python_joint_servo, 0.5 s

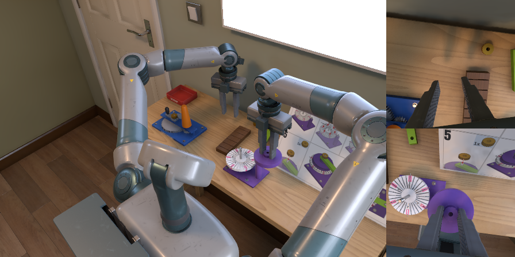R joints 125 5 -98 96 -55 83 -98, 473 90 150, -1 0 -100, 7 -100 0, 27. L joints -52 128 56 94 -68 86 -126, 606 399 80, 0 0 -100, 34 -94 0, 42. Torso joints 476. Camera -167 -434 944, 44 63 -63, 76 -64 -11
right.servo_j([2.190, 0.086, -1.718, 1.682, -0.958, 1.440, -1.708])
right.gripper.move(0.027)
left.servo_j([-0.907, 2.235, 0.969, 1.634, -1.187, 1.501, -2.200])
left.gripper.move(0.042)
torso.move(0.476)

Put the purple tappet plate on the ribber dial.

right.servo_j([2.186, -0.158, -1.693, 1.432, -0.934, 1.459, -1.699])
right.gripper.move(0.000)
left.servo_j([-0.906, 2.238, 0.969, 1.634, -1.186, 1.502, -2.198])
